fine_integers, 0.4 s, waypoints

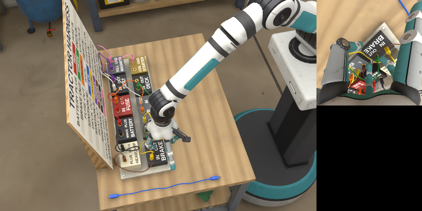R 668 199 91, 5 0 -100, 98 -18 4, 58, tips 0 -37 147, 111 -36 131, 22 30 147, -22 30 147, -112 -37 129. Base. Camera 731 747 1171, -6 -55 -84, -98 18 -5
66804,19853,9117,23856,19972,533,5810,0,-3698,14677,11076,-3574,13122,2186,2993,14666,-2157,3019,14655,-11234,-3685,12932,0,0,0

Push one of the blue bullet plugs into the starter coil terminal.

63908,22666,14616,24905,21123,-886,4253,0,-2833,14678,11261,-3660,12933,1687,2328,14668,-1659,2360,14658,-11255,-3697,12910,-2,0,0
